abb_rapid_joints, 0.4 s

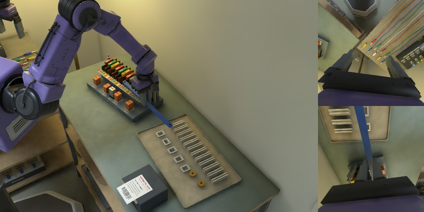R joints 150 15 -22 112 8 -41 -74, 428 -422 121, 0 0 -100, -87 49 0, 15. L joints 137 53 56 114 85 103 -160, 443 217 266, 0 0 -100, 0 100 0, 94. Torso joints 743. Base. Camera -435 -858 1018, 66 29 -69, 40 -91 0
T_ROB_R: MoveAbsJ [150.4,14.7,-21.8,112.0,8.0,-41.1,-74.1], vmax, fine, tool0;
T_ROB_R: g_MoveTo 15.1;
T_ROB_L: MoveAbsJ [137.3,52.8,55.8,113.9,84.7,102.7,-160.4], vmax, fine, tool0;
T_ROB_L: g_MoveTo 94.0;
Set_torso [742.7];
Set_base [0.0,0.0,0.0];

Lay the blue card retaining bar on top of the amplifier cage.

T_ROB_R: MoveAbsJ [142.8,6.4,-9.8,98.1,14.9,-51.8,-65.4], vmax, fine, tool0;
T_ROB_R: g_MoveTo 5.7;
T_ROB_L: MoveAbsJ [137.2,52.8,55.8,113.9,84.7,102.5,-160.3], vmax, fine, tool0;
Set_torso [743.7];
Set_base [0.2,0.0,0.0];
